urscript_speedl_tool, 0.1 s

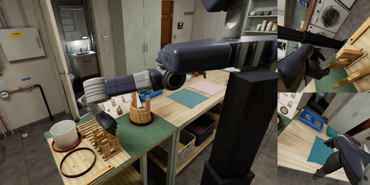R 437 413 1095, 0 100 0, -49 0 87, 96, tips 15 -12 123, 21 106 124, 4 106 125, -13 107 122, -28 104 102. L -175 597 689, 34 90 27, -63 0 78, 14, tips 15 -26 124, 15 -67 125, 7 -43 74, -10 -41 66, -21 -40 59. Base. Camera 1645, -2 45 89, 100 4 0

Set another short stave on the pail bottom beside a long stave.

speedl(in_tool([0.000, 0.000, 0.000, 0.00, 0.00, 0.00]), a=5) # right
rq_move(0) # right
set_thumb([0.000, 0.000, 0.000]) # right
set_index([0.000, 0.000, 0.000]) # right
set_middle([0.000, 0.000, 0.000]) # right
set_ring([0.000, 0.000, 0.000]) # right
set_little([0.000, 0.000, 0.000]) # right
speedl(in_tool([0.016, -0.005, 0.040, 0.00, 0.00, 0.00]), a=5) # left
rq_move(218) # left
set_thumb([0.000, 0.000, 0.000]) # left
set_index([0.000, 0.000, 0.000]) # left
set_middle([0.000, 0.000, 0.000]) # left
set_ring([0.000, 0.000, 0.000]) # left
set_little([0.000, 0.000, 0.000]) # left
set_base([0.000, 0.000, 0.00])
